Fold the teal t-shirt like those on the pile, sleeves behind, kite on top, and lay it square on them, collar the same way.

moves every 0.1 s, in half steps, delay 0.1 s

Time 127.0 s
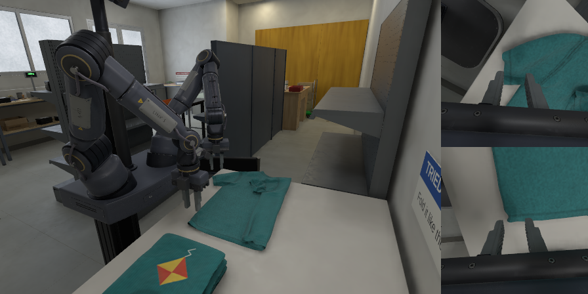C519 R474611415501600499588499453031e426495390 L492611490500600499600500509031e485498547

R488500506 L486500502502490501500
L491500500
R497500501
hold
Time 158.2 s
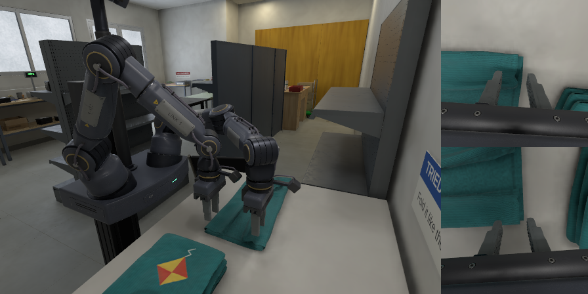C519 R490611405500600501453501412036e435496399 L523611387500600501453501412036e502548462

R500528500503500499500 L495526502503500499500
R499530497504500497500 L496530500503500499500
R499532497504500497500 L496532500504500497500
R499530497504500497500 L497530501
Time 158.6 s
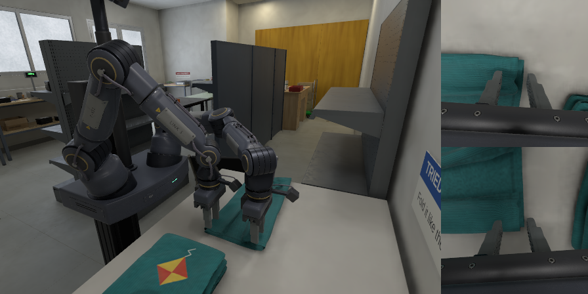C519 R490618404501600503453503412036e438499397 L523618387501600503453503412036e501551461

R501526498 L497526501501500498500
R498522499503500499500 L496522503501500498500
R500516500 L496516503
R499510502 L499510502503500499500
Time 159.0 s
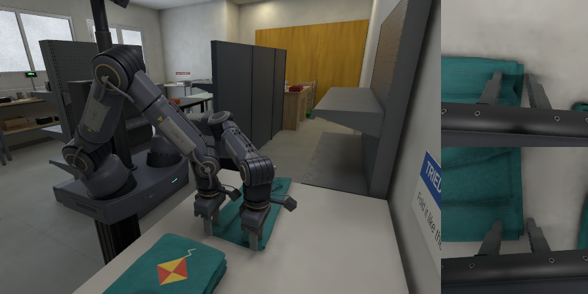C519 R491623403502600505454506412036e441502395 L522624387502600504453505412036e500554460

R499504502
hold
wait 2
R499500502 L499500502
R499502502 L499502502
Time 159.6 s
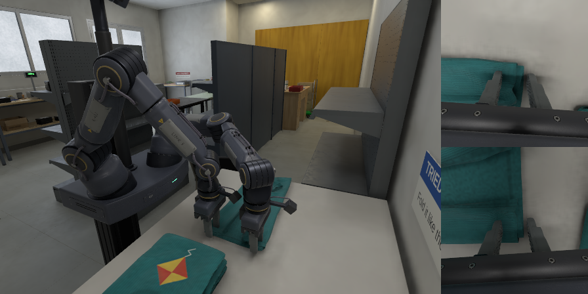C519 R491625403502600505454506412036e442503394 L522625387503600506453506412036e500555459

R499504502 L498504504
L498504504
R499502502 L499504502
R499504502
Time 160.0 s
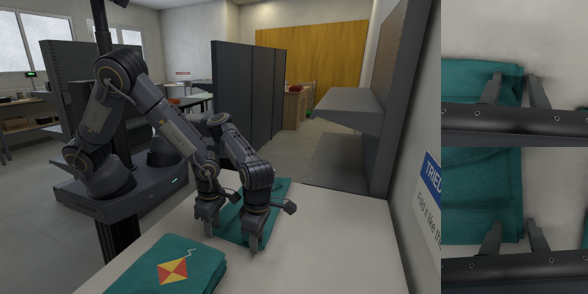C519 R491625403502600505454506412036e443504394 L522625387503600505453506412036e500556459

hold
L498504504
hold
R499502502500500500500
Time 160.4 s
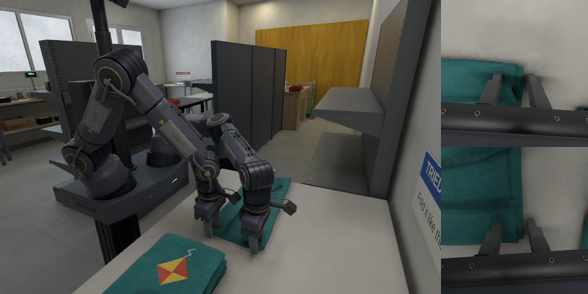C519 R491625403503600505454506412036e443504394 L522626387503600506453506412036e499556458

hold
hold
R499502502500500500495 L500502504500500500494
R500502504 L501502507
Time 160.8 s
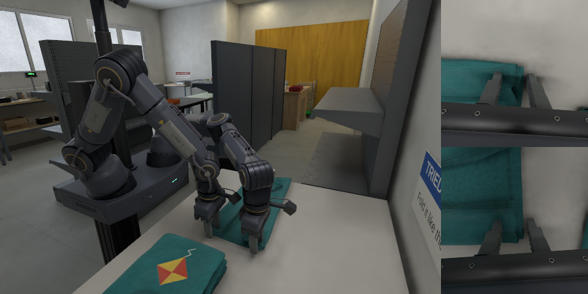C519 R491625403503600506454506412036e443504394 L522626387503600506453506412036e499556459

R501502507498500499489 L501502507497500501488
R503502508 L503502508
R501502507499500502492 L501504507500500500493
R500502509 L502502510
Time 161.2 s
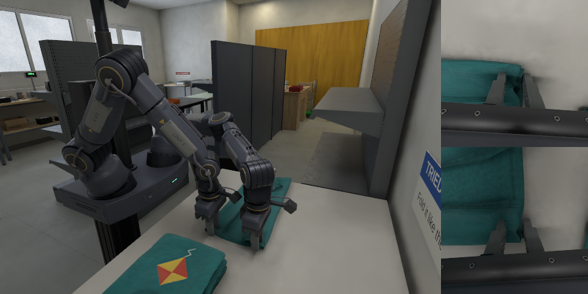C519 R491625404503600506454506412019e443504395 L523625388503600505453506412019e501555460

R501502507500500500494 L501502507500500500494
R502502510 L502502510
R502502510500500500494 L502502510499500502494
R503502512500500500494 L504502511499500502494
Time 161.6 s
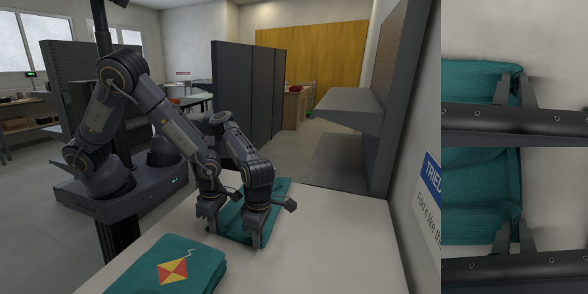C519 R492625406503600506453507412006e444504395 L524625390503600505453506412007e502555461

L503504508
hold
R498504504
L498502504500500500490
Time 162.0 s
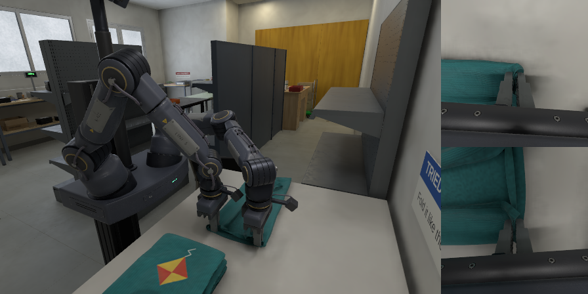C519 R493625407503600506453507412005e444504396 L524625390502600505453506412006e503554462

hold
hold
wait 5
R497500501499500502500 L498500499498500499500
R496496500496500503500 L497496496
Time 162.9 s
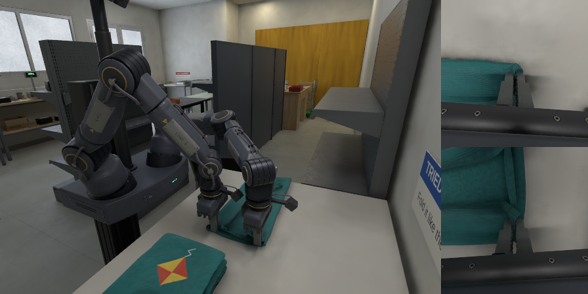C519 R493625407503600506453507412005e444504396 L524625391502600505453506412004e503554463

R493494497495500502500 L495494491497500501500
R491492491494498504500 L493492488495500502500
R490492489 L491492487495500502500
R490492489496500503500 L489492486495500502500
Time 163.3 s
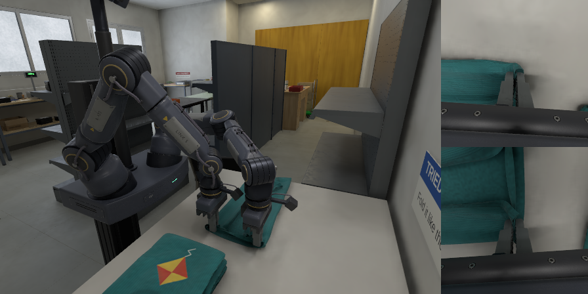C519 R491624405501600502454502411004e444503398 L523624388502600503453503412004e502554462

R487492485 L487494485
R488494483 L485494484
R486496482 L486494482
R487496485497500501500 L487496485
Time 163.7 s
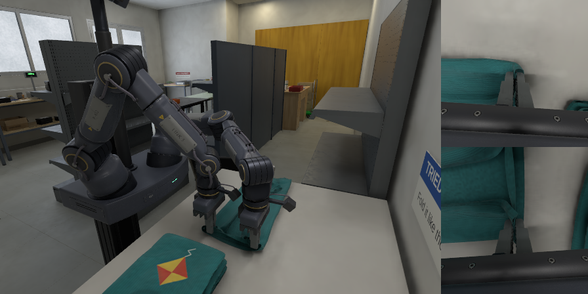C519 R489623401500600501453501412004e442502397 L521623385501600501453501412004e501554460

R487496485 L491496487497500501500
R490498489 L492496489
R493498492 L493498492
R494498495 L492498494
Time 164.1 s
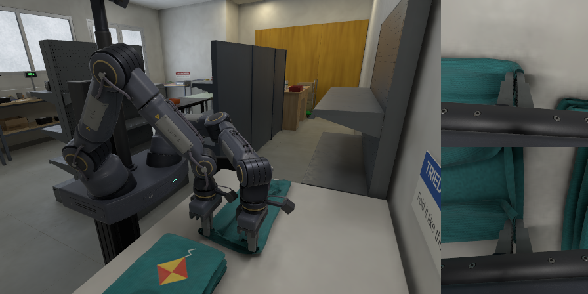C519 R487623398500600500453500412004e440501396 L519622382500600500453500412004e498554457

hold
hold
hold
hold
R498488504 L500488504
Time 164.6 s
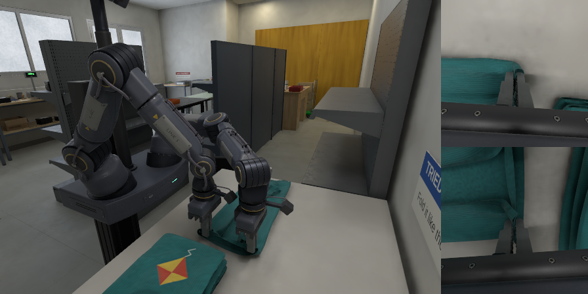C519 R486622398500600500453500412004e440501395 L518622381500600500453500412004e497555456

R500476504 L502476505
R501466507 L501466507497500501500
R505460509 L502460510
R505454513 L505454513496498503500
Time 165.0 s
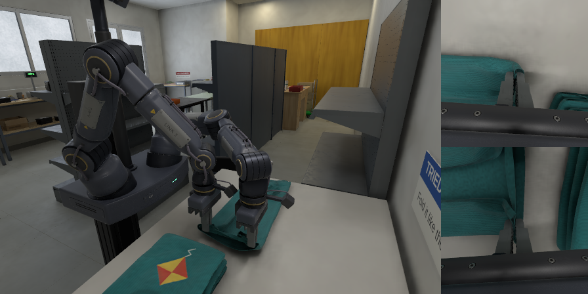C519 R487617398500600500453500411004e437499396 L519617382500600499453499411004e498552457

R506450516 L506450516496498503500
R508450520 L508448521
R509450524 L510450525497500501500
R511452527 L511452527497498501500e520480532
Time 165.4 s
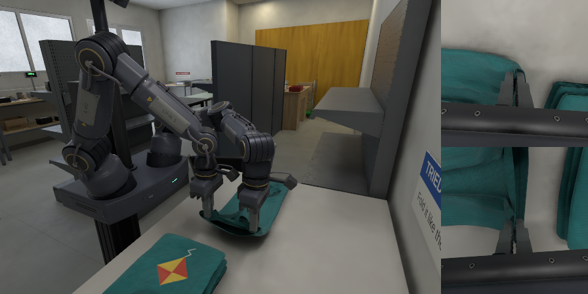C519 R489607402500600500453500411004e432495398 L520607385499600497454497411004e501546462

R514454531 L514454531496498503500
R517458535 L515456534
R518458537 L516458536497500501500
R517460539 L519460540497498501500
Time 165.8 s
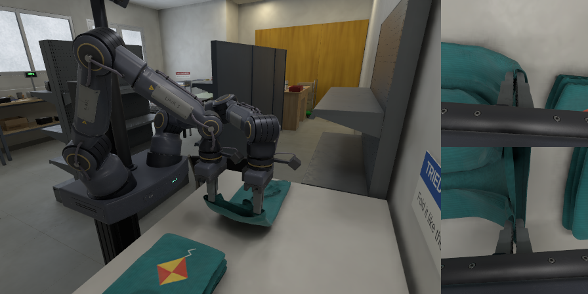C519 R492597408500600500453500412004e430492401 L524597391498600495455495411004e505540469

R519464540 L520464543497498501500
R520468543 L520468543
R521472545 L520470543497500501500
R521474545 L522472546496498503500
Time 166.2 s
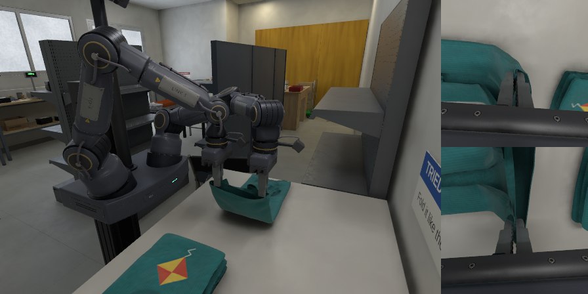C519 R497590417500600500453500412004e430491405 L528590400497600494456493411004e509535479

R522476548 L523476549
R523478549 L523480549497500501500
R523482549 L523480549497500501500e514494544
R523484549 L523484549e513498542
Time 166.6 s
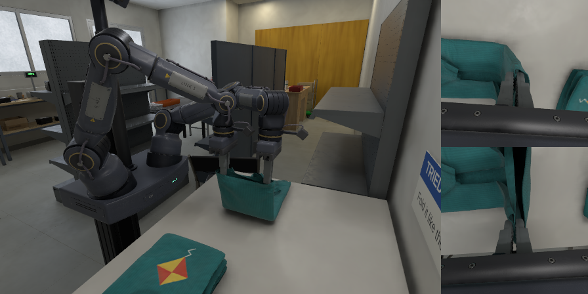C519 R502585427500600500453500412004e433491410 L534585410496600491457490410004e512531489

R523488549 L523488549499498502500
R523490551 L524490551497498501500
R523492553 L524490551497498501500
R523496551 L523494549
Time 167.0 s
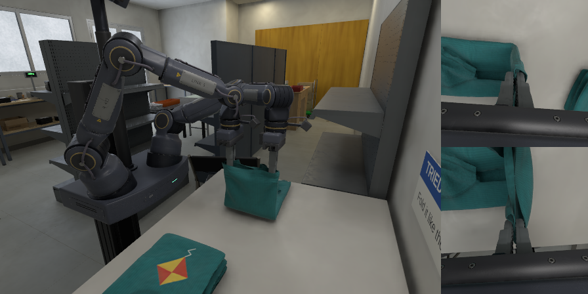C519 R507583438499600500453500412004e438493415 L539583421495599490458489410004e515530499

R525498550 L523498549497500501500
R523500549 L523502549497500501500
R523502551 L523502549497498501500e507508541
R523506549 L523504549
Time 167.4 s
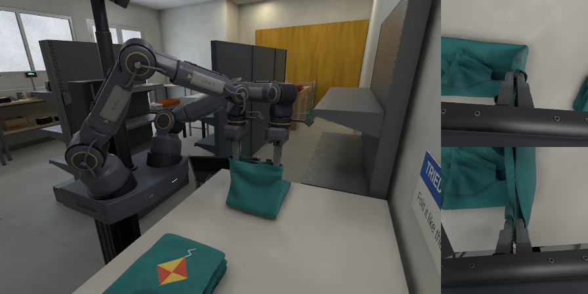C519 R513583448499600500453500412004e444496421 L545583432494599488458487410004e516528509

R523510549 L523508551499498502500
R522512548 L522510548496498503500
R522514548 L523514549
R522516546 L524518547
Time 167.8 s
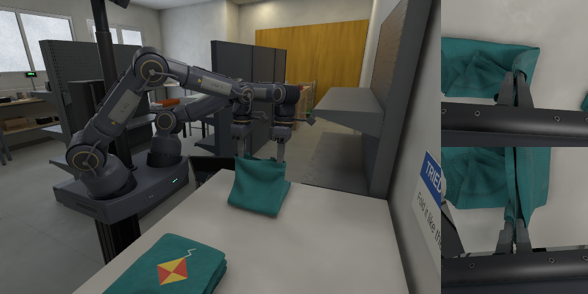C519 R519585459499600500453500412004e450501428 L551585442493599486460484410004e517530518

R522518546 L522520546497500501500
R521522545 L521522545
R519526544 L520524543497498501500
R519528540 L519528540e506524529
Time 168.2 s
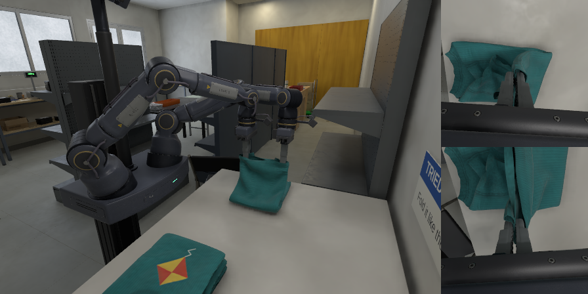C519 R524590469499600500453499412004e456507436 L556590452492598485460483410004e517531526

R520530538 L519530540499498502500e504524529
R517534539 L517534539497498501500e506524525
R515538538 L516536536497498501500
R515540534 L516538532497500501500
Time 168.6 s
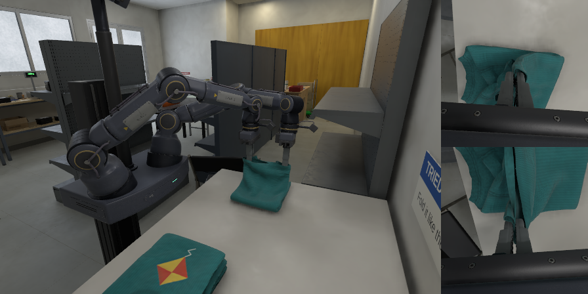C519 R529598479499600500453499412004e462518444 L561598462491598483462481410004e518537534

R513542528 L515542529497500501500
R512544526 L512546526497498501500
R509546522 L510546525497498501500
R507548519 L508546520497498501500
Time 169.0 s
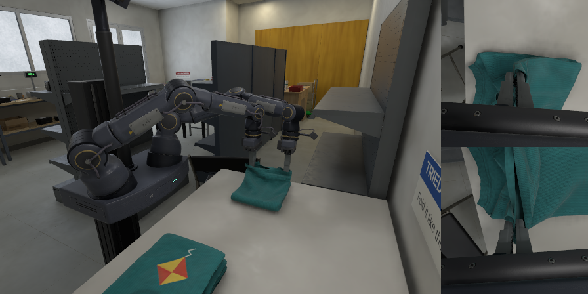C519 R532607484499600500453499412004e465524448 L564607467490598481462479410004e518541537

R506546516 L506546516497498501500
R503542512 L504542511497498501500
R501536507 L503536508
R500528504 L500528504497500501500
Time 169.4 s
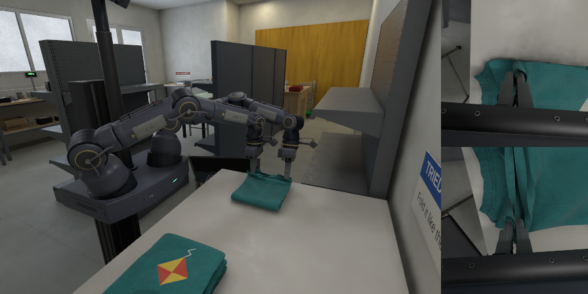C519 R534617487499600500453500412004e468532452 L566617471489597479464477410004e519546539

R499522502 L498520504
R499510502 L499510502
R498502499
hold
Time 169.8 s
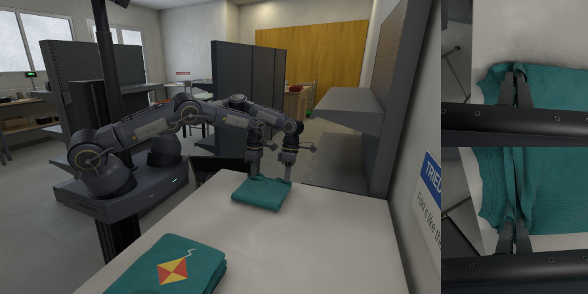C519 R534621488499600500453500412004e469536453 L566621471489597478464476410004e519549540

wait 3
L496496498
R496498498 L495496496
hold
R496498498
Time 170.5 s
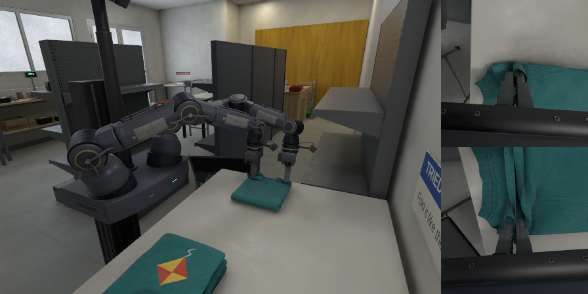C519 R534621488500600500453500412004e469536453 L566621471489597478464476410004e519549540

hold
hold
R498498504 L500498504
R501498507 L503498508
R502498510 L503498508
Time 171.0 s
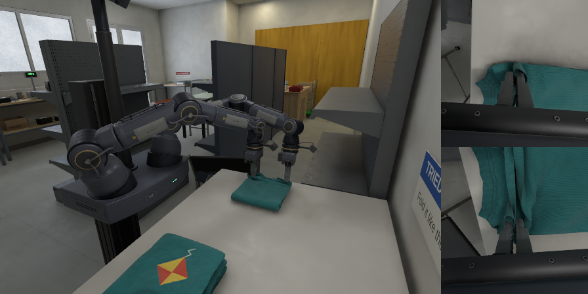C519 R534621488500600500453500412004e469536453 L566621471489597478464476410004e519549540

R501498507500500500513 L501498507500500500514
R501498507 L501498507
R499496506 L503496508
R500496504 L501496507
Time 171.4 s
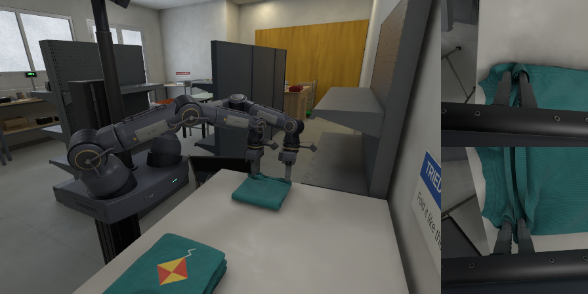C519 R535621490499600500453500412015e469538455 L567621473489597478464475410017e519549541

R500496504 L500496504
L499496502
hold
hold
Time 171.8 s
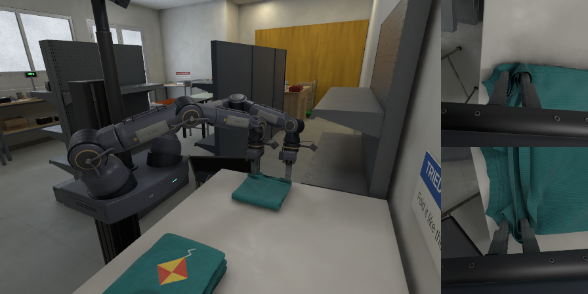C519 R536620491499600500453500412017e469540455 L567620474489597478464475410018e519549541

hold
R501490503501500498500 L500490504e501508503
R503482508504500497500 L502482510
R504476511506500496500 L504474511
R504470511509500495500 L504468511503498499500
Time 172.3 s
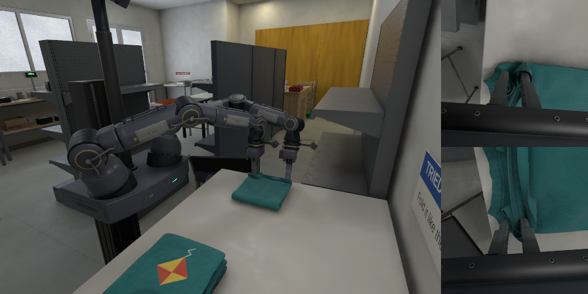C519 R536618492500600501453501412017e469539456 L568619475489597478464475410018e519549542

R503464508510500494500 L501462507506498496500
R498462504509500495529 L499462502511500496529
R493464492506500496500 L494464493511502496500
R489468481 L488470483509502495500
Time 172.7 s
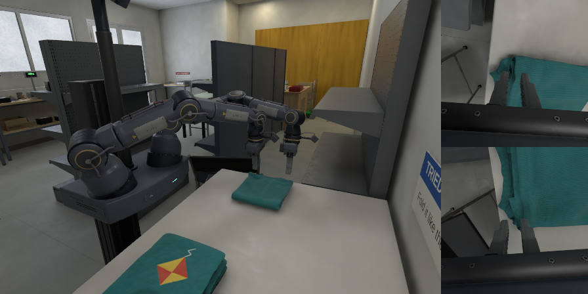C519 R537612494504600507454508412017e468534453 L569611477491598482464480409018e518544541

R482476472500500500500 L482476474507502494500
R479482466497500501500 L479482466506504496500
R478484458497500501500 L477484460506504496500
R476486458497500501500 L476486458506504496500
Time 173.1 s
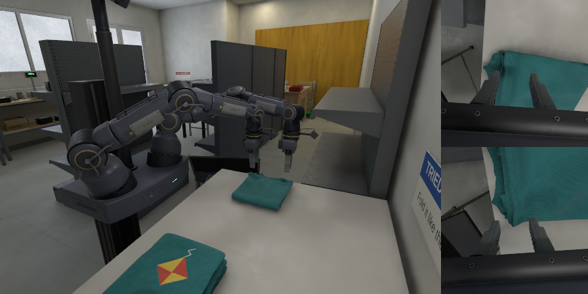C519 R534607489505600508454509412046e465525448 L566606472494599488461486409047e518539537

R474488457497500501500e490470464 L476486458506504496500
R474488457496500503500 L474488457506504496500
R476488458 L475488459506504496500
R476488458497500501500 L476490458506504496500e505500467
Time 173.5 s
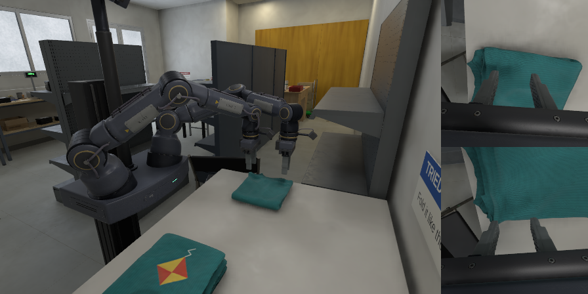C519 R530604479503600506454507412046e463518441 L561604463496600493459492409047e518536531

R474492457497500501500 L476492458
R474496457496500503500 L475496455504502497500
R475500455 L475498455504502497500
R477500456497500501500 L475500455503502499500
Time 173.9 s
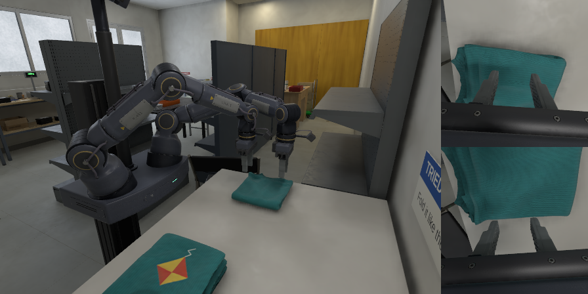C519 R525603470502600504453504412046e459512435 L556603454498600496457496410047e519535524

R475500455497500501500 L477502456503502499500
R476502458496500503500 L476502458504502497500
R476504458 L476502458504502497500
R475506459497500501500 L478504458
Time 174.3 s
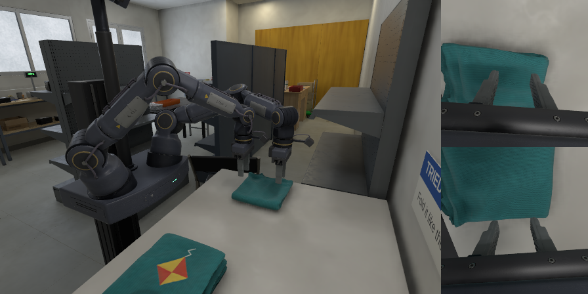C519 R520603461501600502453502412046e456508430 L552603444499600499455499411047e519535515

R477510460497500501500 L479512461501502498500e503516466
R481514465 L481516466
R483518470 L483518470
R486518478 L487518476
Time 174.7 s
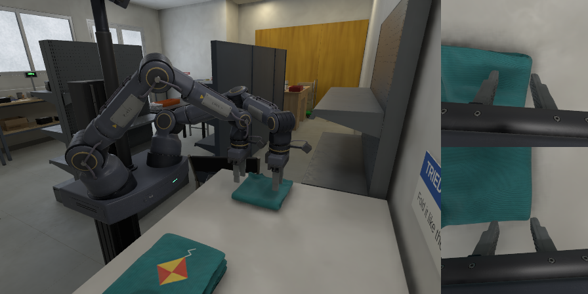C519 R515606453500600500454500411046e454505426 L547606436500600500454500411047e519537509

R488516483 L488516483
R491512487 L491512487500500500500
R494506493 L493506492
hold
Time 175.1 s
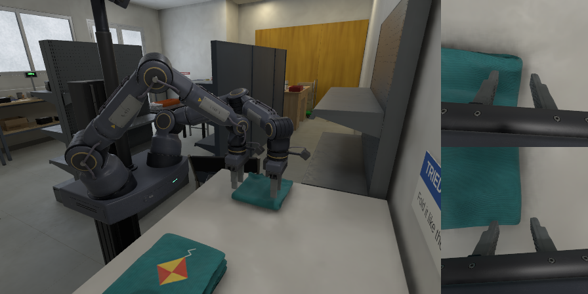C519 R513610449500600500453500411046e454505424 L545609432500600500454500411047e519539505

hold
hold
hold
R498504499 L498502499
R498510499501500498500 L498508499503500499500
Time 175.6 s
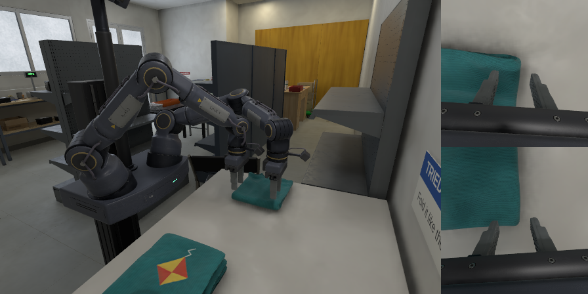C519 R513610448500600500453500411046e454505424 L545610431500600500454500411047e519539505

R497516501504500497500 L497516501504500497500
R496520500 L497522501504500497500
R496526500505500498500 L496526503505500498500
R497530501506500496500 L497530501506500496500
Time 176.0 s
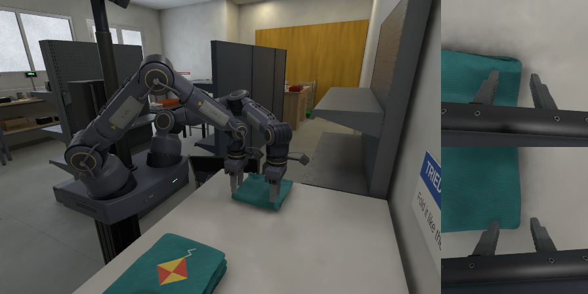C519 R513614448501600502454502411046e455506423 L545614432501600502454503411047e519540504

R496532503506500496500 L497530501506502496500
R496530503506500496500 L497530501506502496500
R497526501506500496500 L497526501505500498500
R497520501 L497522501504500497500e503518488
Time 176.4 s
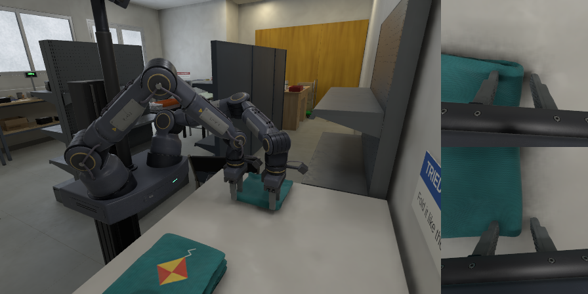C519 R513621449504600507454508412046e457509421 L545621432504600507453508412047e520543501

R497514501503500499500 L497514501504500497500e502514496
R497510501 L496510503
hold
R498500499501500498500
